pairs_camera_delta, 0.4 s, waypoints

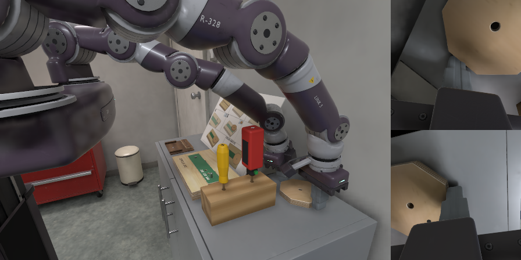R 323 192 512, 18 90 40, 31 33 -89, 0. L 286 155 632, 34 85 40, -68 52 -52, 0. Base. Camera 1183, -7 -95 -32

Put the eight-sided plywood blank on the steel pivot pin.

R: position x=-3 y=-24 z=-2 rotation rx=+0.4 ry=-0.2 rz=+0.1 | L: position x=+1 y=-21 z=-12 rotation rx=-0.3 ry=+0.2 rz=-0.2 | base forward=+0 left=+0 turn_left=+0.0
